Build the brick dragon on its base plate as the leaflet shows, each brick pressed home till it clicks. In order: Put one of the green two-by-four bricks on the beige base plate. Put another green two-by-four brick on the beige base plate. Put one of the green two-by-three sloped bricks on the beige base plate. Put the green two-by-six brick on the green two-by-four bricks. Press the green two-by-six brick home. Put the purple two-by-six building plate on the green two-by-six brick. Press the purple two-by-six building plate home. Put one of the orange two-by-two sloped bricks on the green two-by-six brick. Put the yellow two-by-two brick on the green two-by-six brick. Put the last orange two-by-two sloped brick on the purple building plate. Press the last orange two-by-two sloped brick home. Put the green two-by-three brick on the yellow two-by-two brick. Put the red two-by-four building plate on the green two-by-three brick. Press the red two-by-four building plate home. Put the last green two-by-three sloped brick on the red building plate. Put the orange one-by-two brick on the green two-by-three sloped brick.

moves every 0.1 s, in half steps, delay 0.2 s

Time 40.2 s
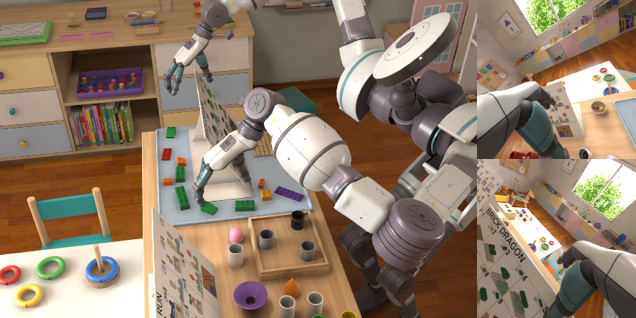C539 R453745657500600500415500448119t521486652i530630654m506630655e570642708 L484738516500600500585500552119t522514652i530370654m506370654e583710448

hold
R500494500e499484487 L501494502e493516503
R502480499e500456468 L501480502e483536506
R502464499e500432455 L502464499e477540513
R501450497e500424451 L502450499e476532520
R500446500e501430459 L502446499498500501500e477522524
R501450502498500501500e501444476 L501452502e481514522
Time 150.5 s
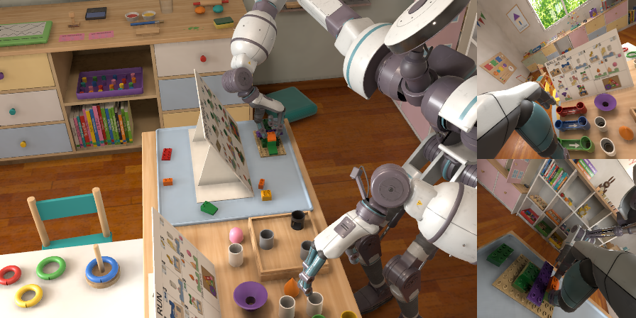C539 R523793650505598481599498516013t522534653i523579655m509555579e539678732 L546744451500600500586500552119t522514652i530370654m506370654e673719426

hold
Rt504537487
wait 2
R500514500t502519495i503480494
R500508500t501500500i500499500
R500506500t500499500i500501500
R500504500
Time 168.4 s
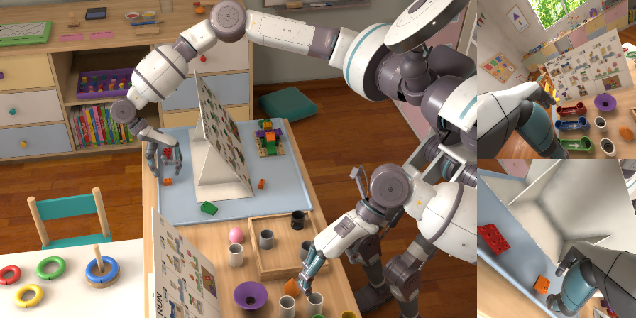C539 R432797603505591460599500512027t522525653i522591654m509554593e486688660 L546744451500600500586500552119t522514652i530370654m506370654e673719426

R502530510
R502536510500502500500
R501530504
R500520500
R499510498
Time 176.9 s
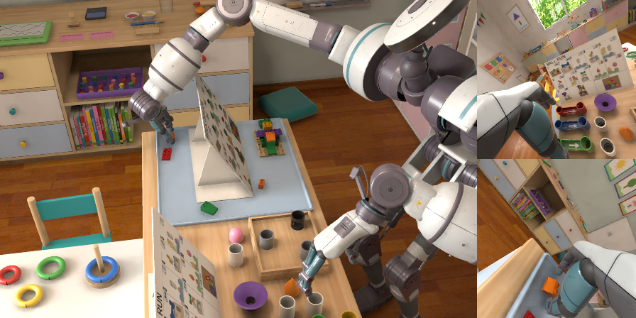C539 R429804668541591506487499599036t522519653i522595655m509555593e492681674 L546744451500600500586500552119t522514652i530370654m506370654e673719426

R501470502499522503500
R501466502500528504500
R501468502500534504500
R503476501500536504500
R503484501501538504500
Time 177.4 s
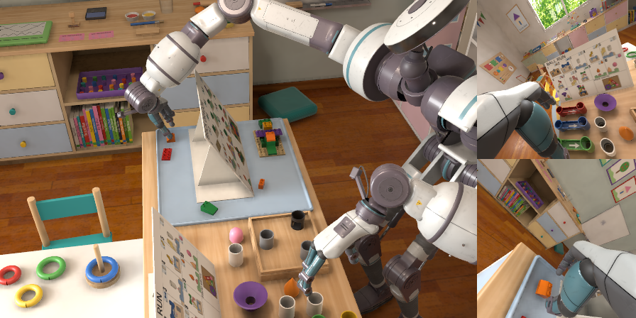C539 R429798668538592499505499600034t522521653i522595655m509555593e493680676 L546744451500600500586500552119t522514652i530370654m506370654e673719426

R503490501501538504500
R502494499501538504500
R503498501501536504500
R503500501501536504500
R503500503501538502500
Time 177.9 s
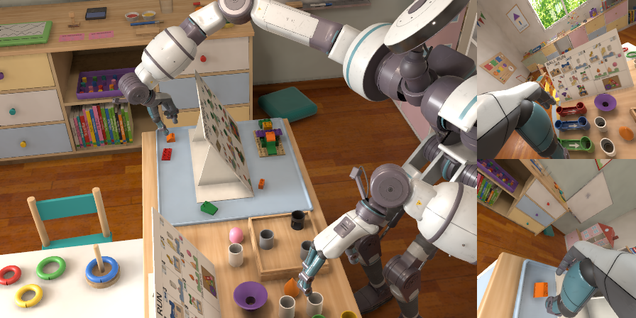C539 R429794667531594488539499592034t522521653i522595655m509555593e493681677 L546744451500600500586500552119t522514652i530370654m506370654e673719426

R503500501501538504500e501516513
R503500501501536504500
R503500501503536503500
R502500499503538503500
R502502499503538503500
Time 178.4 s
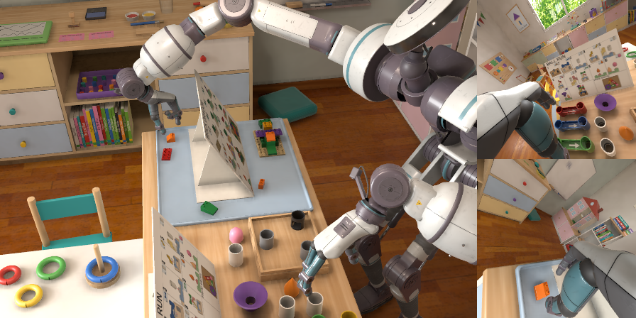C539 R430794667522595480567500574034t522521653i522595655m509555593e493684679 L546744451500600500586500552119t522514652i530370654m506370654e673720426

R503500501503536503500
R503500501503536501500
R503500501503538501500
R502500499503538501500
R502500499503536503500
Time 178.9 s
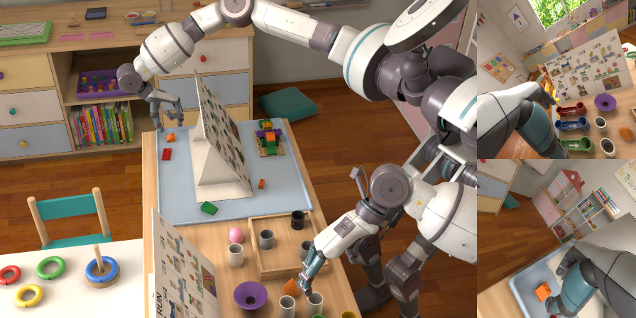C539 R430794667513597478588499547034t522521653i522595655m509555593e494686682 L546744451500600500586500552119t522514652i530370654m506370654e673720426

R502500499503536503500
R503500501504538500500
R503500501504538500500
R502502499504536500500
R502502499504536499500
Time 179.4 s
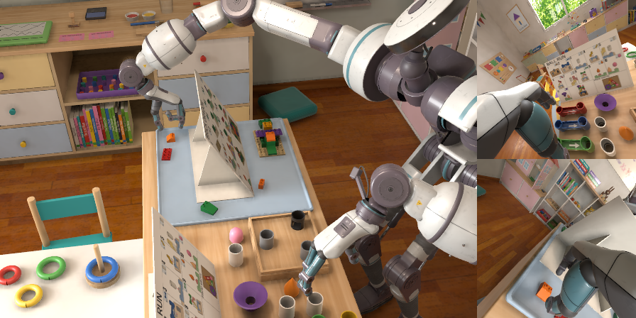C539 R430794667503598480599500514034t522521653i522595655m509555593e496687686 L546744451500600500586500552119t522514652i530370654m506370654e673720426

R502500499504538499500
R502500499504538500500
R502500499504536500500
R502500499504536499500e515506528
R499500498504538499500
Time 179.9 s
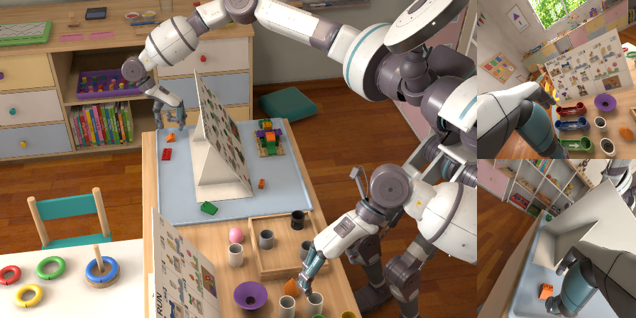C539 R430795667497599484598500480034t522521653i522595655m509555593e498687691 L546744451500600500586500552119t522514652i530370654m506370654e673720426

R500500500504538499500
R500500500502536499500
R501498497501536497500
R501498497503538497500
R502500499503538497500
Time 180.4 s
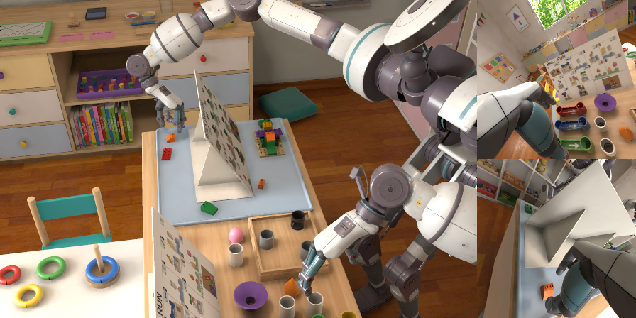C539 R430795667494599490585500448034t522521653i522595655m509555593e502687698 L546744451500600500586500552119t522514652i530370654m506370654e673719426

R499500498503536497500
R499500498503536497500
R499500498503538497500
R499498498501538497500
R499498498501536497500
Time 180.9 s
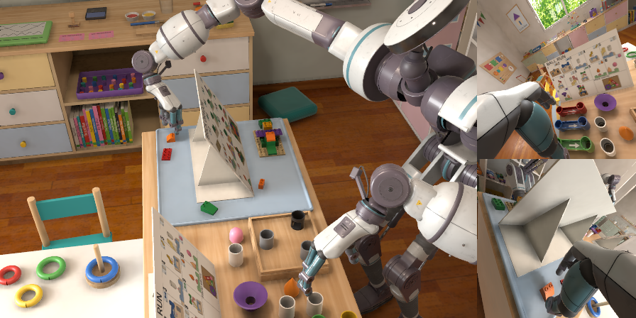C539 R430795666495600496563500422034t522521653i522595655m509555593e506686703 L546744451500600500586500552119t522514652i530370654m506370654e673719426

R499498496500536496500
R499500496502536495500
R499502496502536495500
R499504498501534497500
R500508500499528498500
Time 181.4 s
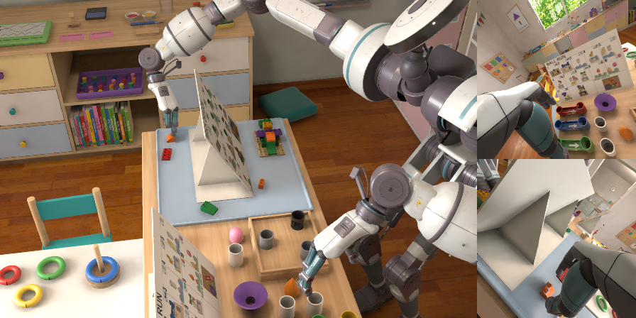C539 R430795666498600500533500406034t522521653i522595655m509555593e511685709 L546744451500600500586500552119t522514652i530370654m506370654e673719426

R500510500499522498500
R499510498499512498500
R499508498500504500500
hold
hold
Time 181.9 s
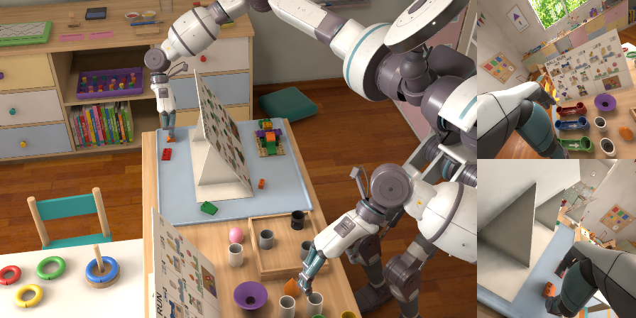C539 R430797665500600500514500401034t522521653i522595655m509555593e514685712 L546744451500600500585500552119t522514652i530370654m506370654e673719426

hold
R498514501t499503500i500496500
R494526500t499504500i500495500
R494534500t500504500i501494500
R497530499t500504500i500494500
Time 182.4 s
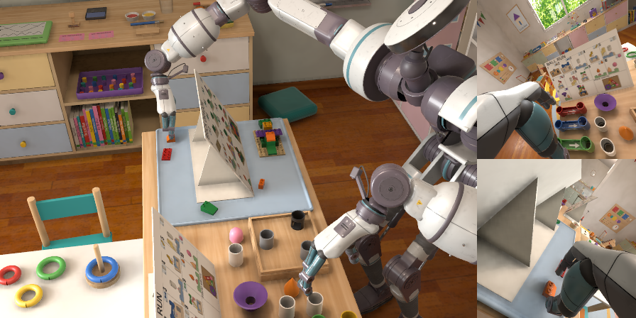C539 R430799665500600500513500401032t521522653i522593655m509555593e513685712 L546744451500600500586500552119t522514652i530370654m506370654e673719426

R502520499t500503500i500494500
R500508500t500503500i500494500
R500504500t500504500i501494500
Rt500504500i501494500
Rt500504500i501494500
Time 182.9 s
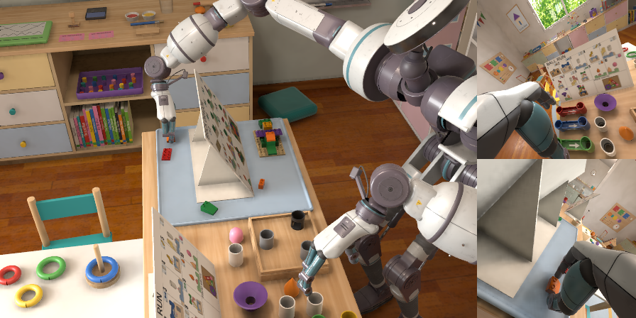C539 R429804665500600500514500401022t521527653i523584655m509555593e511688710 L546744451500600500586500552119t522514652i530370654m506370654e673719426

Rt500504500i501494500
Rt500501500i500498500
Rt501507499i501493498m500500498
Rt501514497i502487496m500499496
Rt502518495i503483494
R501498502500498500500m500500496
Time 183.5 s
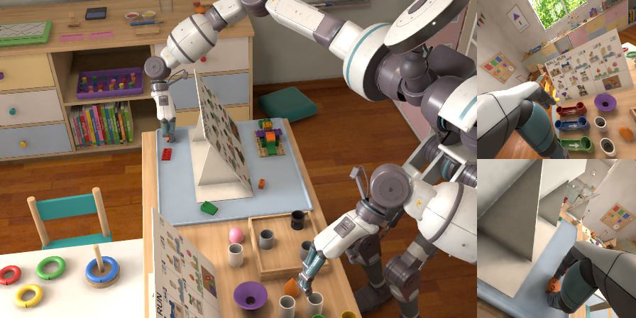C539 R429805665500600500514500401017t521530653i523579655m509555592e511688710 L546744451500600500586500552119t522514652i530370654m506370654e673719426

R502484506500494500500t501519496i502482495m500500496
R507466512500488500500m500500496
R519454531500480500500t502518496m500500496
R530450555500474500500
R540456577500472500500i503482494m500500496
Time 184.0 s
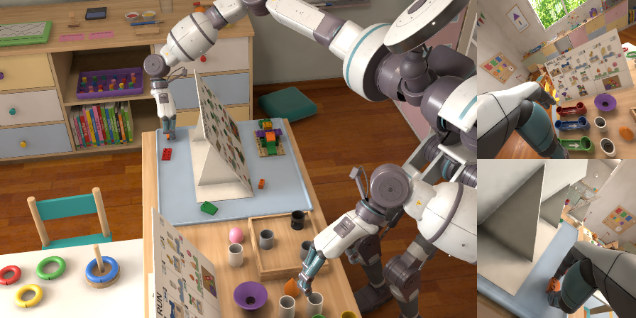C539 R430801667500600500518500402014t521532653i523578655m509554586e512687711 L546744451500600500586500552119t522514652i530370654m506370654e673719426

R546464587501470497500
R550474592501470497500m500500496
R551478594501470497500
R557480592501470497500m500501498e535478523
R563476585502468499500e528456513
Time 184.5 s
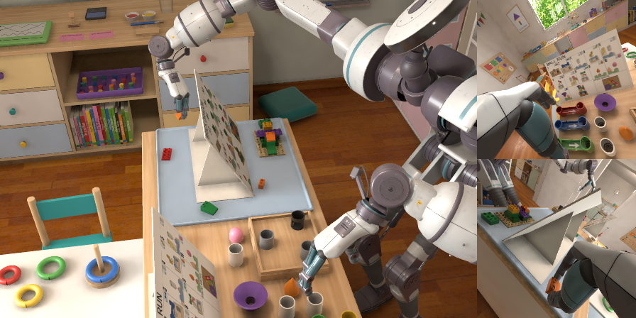C539 R440791685499600499542500409014t521532653i523577655m509554581e522686722 L546744451500600500586500552119t522514652i530370654m506370654e673719426

R573470573504466499500
R582468556503466497500
R589464526503466497500
R593462492501466497500
R591464465501466497500
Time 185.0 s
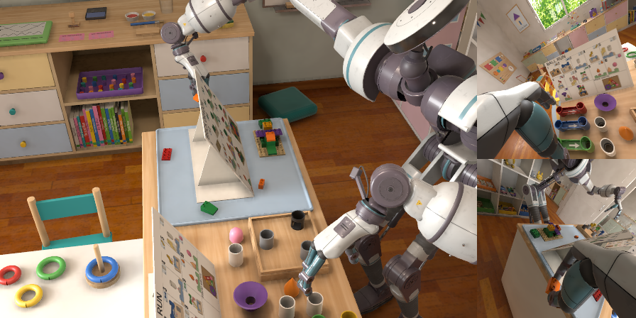C539 R457784705499600499567500425015t521532653i523577655m509555579e532675726 L546744451500600500586500552119t522514652i530370654m506370654e673719426

R589472448501468497500
R587484436501468497500
R586492433501468497500
R584500429501466497500
R582504428499466496500
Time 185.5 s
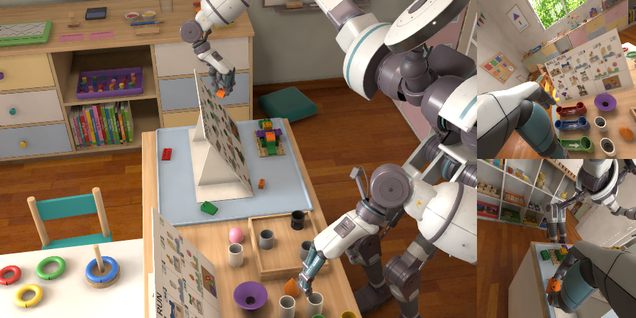C539 R480776697499600500586501448015t521532653i523577655m509555579e542655723 L546744451500600500586500552119t522514652i530370654m506370654e673719426

R581510426499466496500
R579514427499466498500
R577516427499464498500
R574518426499464498500
R571520430499466498500
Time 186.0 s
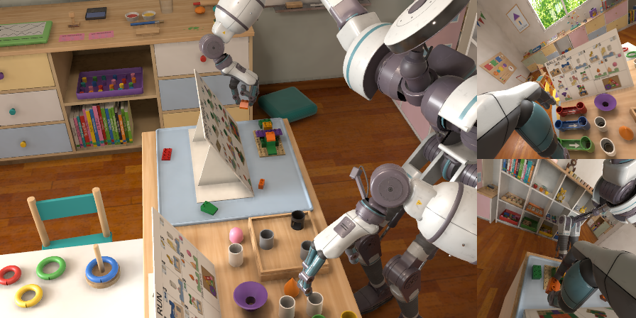C539 R502778678500600500597500477015t521532653i523577655m509555579e544648720 L546744451500600500585500552119t522514652i530370654m506370654e673719426

R567522434499468498500
R553522449499474498500
R536520465500480500500
R519514482498488501500
R506508493
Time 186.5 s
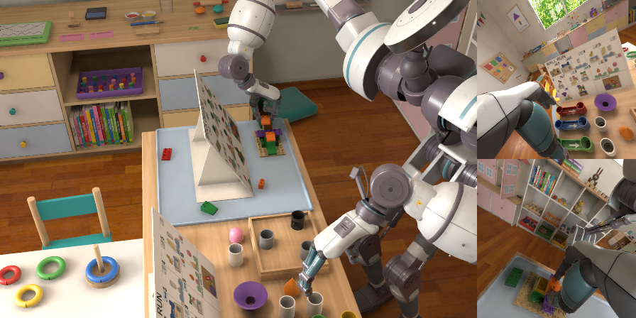C539 R520783660501600500600499507015t521532653i523577655m509555579e537649716 L546744451500600500585500552119t522514652i530370654m506370654e673719426

hold
R500500500499500498500
R500500500
hold
hold
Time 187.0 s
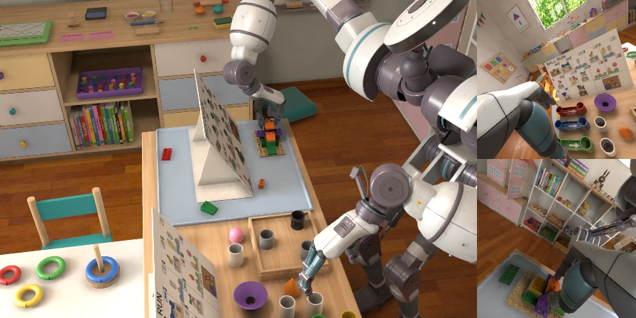C539 R522785658501600500599500512015t521532653i523577655m509555579e535651715 L546744451500600500586500552119t522514652i530370654m506370654e673719426

R500504500500504500500
R498508501501508497500
R498510501
hold
R500502500
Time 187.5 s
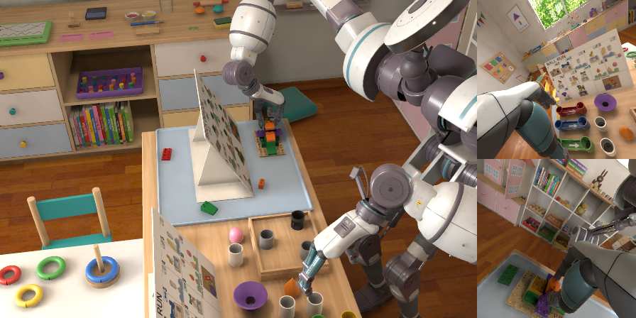C539 R522786658501600500600499510015t521532653i523577655m509555579e535652716 L546744451500600500586500552119t522514652i530370654m506370654e673719426

hold
hold
hold
hold
hold
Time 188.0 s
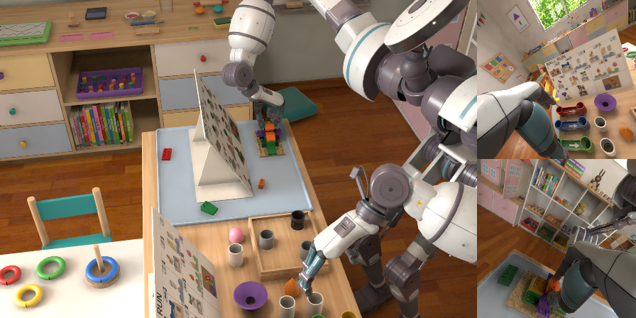C539 R522787658502600500600498509015t521532653i523577655m509555579e534652716 L546744451500600500586500552119t522514652i530370654m506370654e673719426

hold
R500504500
R499506498498500501500
R499506498
R500504500
R500506500
R500506500
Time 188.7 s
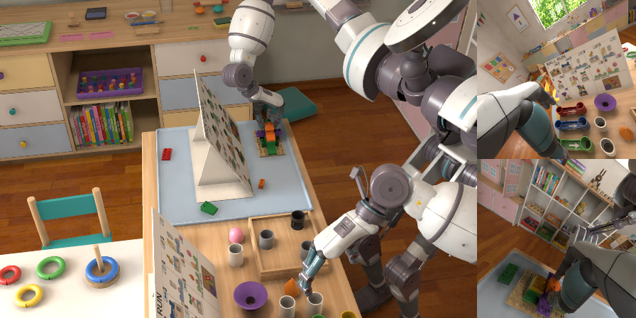C539 R522788658502600499600498509015t521532653i523577655m509555579e534653716 L546744451500600500586500552119t522514652i530370654m506370654e673719426

Rt504518495
hold
hold
R500498500
R498494501503500501500
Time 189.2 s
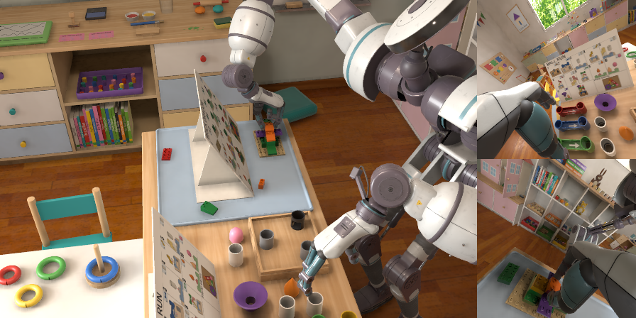C539 R522788658502600499600498509015t522532653i523577655m509555579e534654716 L546744451500600500586500552119t522514652i530370654m506370654e673719426

R500492500507500502500
R501494497510500503500
R500500496507500502500t501518496
R499504498
hold
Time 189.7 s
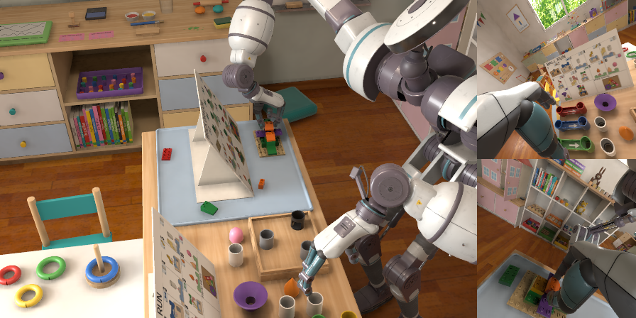C539 R522787658500600504600499509015t523531653i523577655m509555579e533652714 L546744451500600500585500552119t522514652i530370654m506370654e673719426

hold
hold
hold
hold
hold
hold
